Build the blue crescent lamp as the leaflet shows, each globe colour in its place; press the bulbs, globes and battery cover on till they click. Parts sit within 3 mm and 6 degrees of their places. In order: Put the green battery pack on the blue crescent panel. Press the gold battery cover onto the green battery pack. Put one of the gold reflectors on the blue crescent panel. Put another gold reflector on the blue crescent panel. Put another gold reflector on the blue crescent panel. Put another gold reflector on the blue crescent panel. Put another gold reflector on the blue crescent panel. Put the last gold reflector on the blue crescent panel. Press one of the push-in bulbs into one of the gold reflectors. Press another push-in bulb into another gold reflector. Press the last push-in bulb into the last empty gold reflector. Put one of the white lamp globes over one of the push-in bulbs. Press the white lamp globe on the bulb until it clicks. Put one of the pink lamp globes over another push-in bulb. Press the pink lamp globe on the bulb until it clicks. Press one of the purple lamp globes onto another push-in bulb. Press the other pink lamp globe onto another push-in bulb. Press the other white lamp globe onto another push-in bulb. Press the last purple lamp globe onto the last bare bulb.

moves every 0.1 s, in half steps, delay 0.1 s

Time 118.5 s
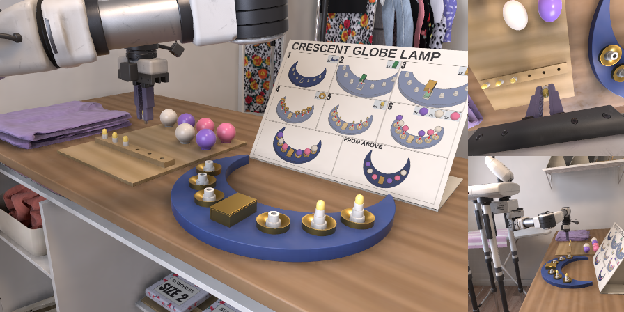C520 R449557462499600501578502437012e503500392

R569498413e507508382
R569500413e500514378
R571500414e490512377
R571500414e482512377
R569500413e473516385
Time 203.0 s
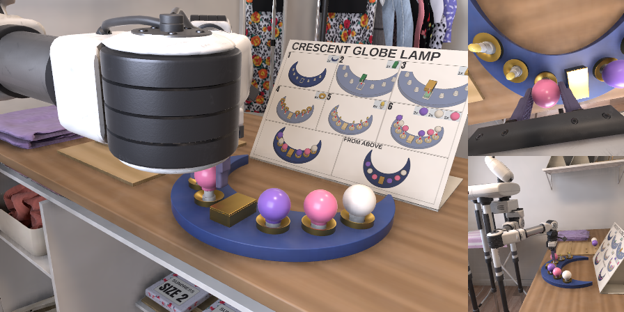C520 R486570408500600501577501436048e487516317

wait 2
R500502500
R500504500
R500510500
R500514500
R500518500
R498520499
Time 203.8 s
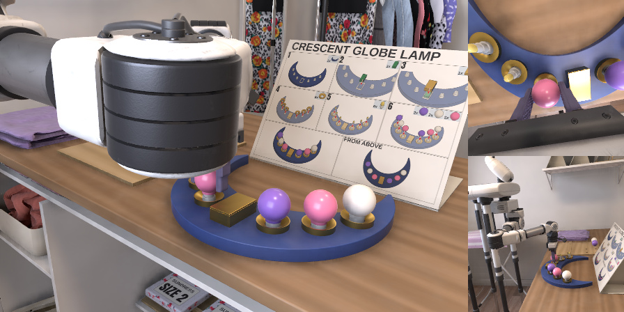C520 R486572408500600501577501436048e487516317

R500520500
R500522500
hold
hold
R500516500
R500510500
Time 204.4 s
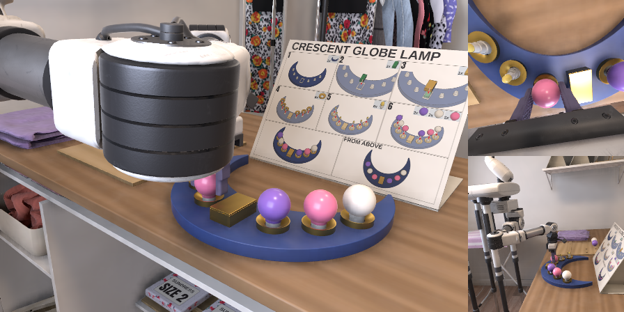C520 R486573408500600501577501436048e487517317

R500508500
hold
hold
R500500500500500500500
hold
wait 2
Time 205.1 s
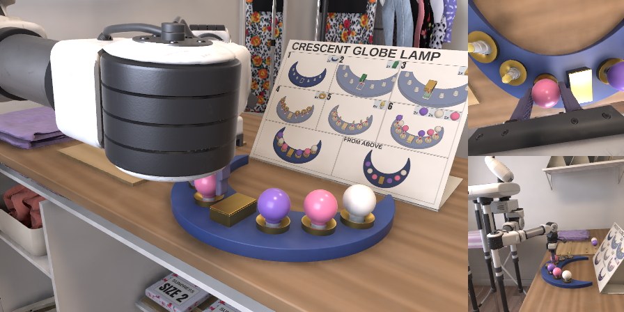C520 R486573408500600501577501436048e487517317

R500500500500500500512
hold
hold
hold
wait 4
R500480500
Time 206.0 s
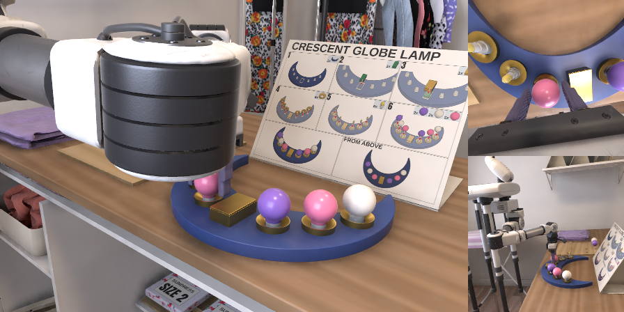C520 R486573408500600501577501436060e487517317

R498456506
R492438529
R484436558
R477452585
R472474602
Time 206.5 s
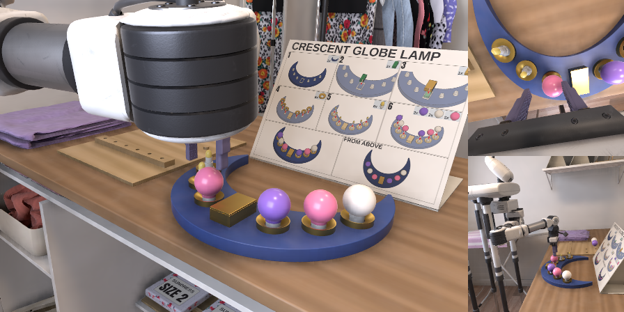C520 R484561413500600501577500436060e491510323

R469492608
R469498608
R471500608
R471500608
R469502608
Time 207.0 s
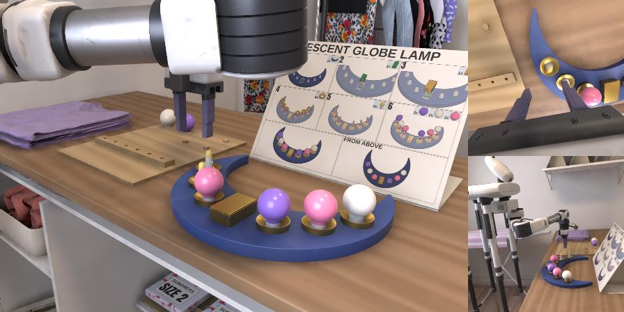C520 R476558441500600500577500436060e504505356

R469500608e506504616
R469500608e495502617
R471502608
R471502608
R471498608
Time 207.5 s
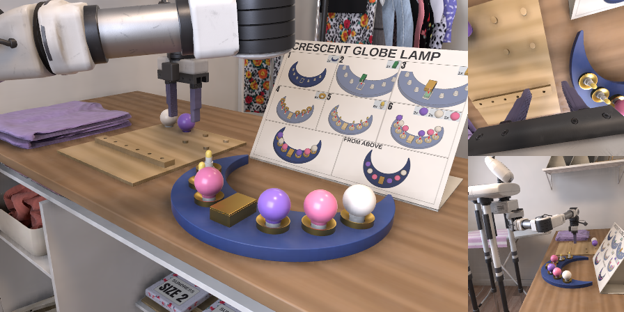C520 R467558470499600500577501436060e504504388

R469500606
R471500606
R471500608
R471500608
R471500606
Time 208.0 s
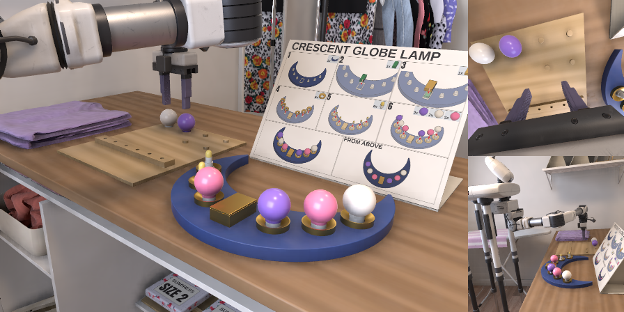C520 R459558499499600500577501436060e494503416

R471500606
R472504602
R474510595
R480518582
R484526566
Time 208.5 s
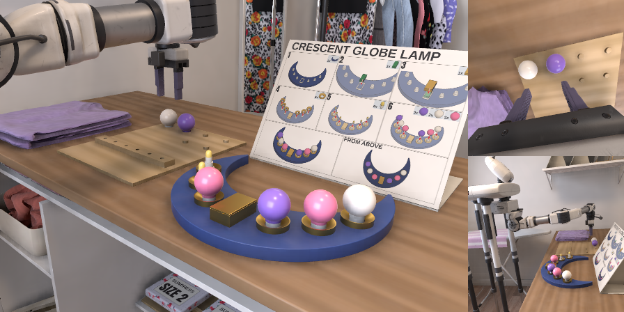C520 R450559526498600499577501436060e475504440

R493534542
R499536518
R503528505502500501500
R502518501
R502508501
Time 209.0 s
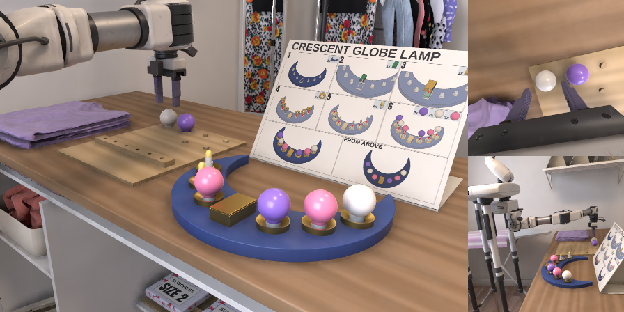C520 R448567536498600500577501436060e466509448

R502504501
hold
hold
hold
R500516500
R500532500
